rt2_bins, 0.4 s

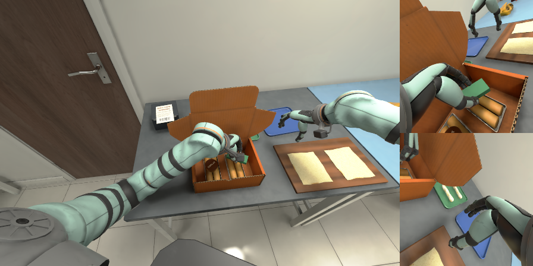R 597 -124 918, 0 2 -100, 69 73 2, 62, tips 13 2 105, 17 76 105, 3 76 105. L 462 30 890, -2 -34 -94, -100 8 0, 26, tips 13 -19 105, 17 -57 106, 3 -57 105. Base. Head 20 42. Camera 140 27 1361, 60 25 -75, 34 -94 -5

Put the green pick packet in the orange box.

0 128 128 128 128 128 128 59 128 128 128 128 128 128 128 128 128 127 129 95 128 128 128 222 129 127 127 128 129 127 128 128 128 128 128 128 128 128
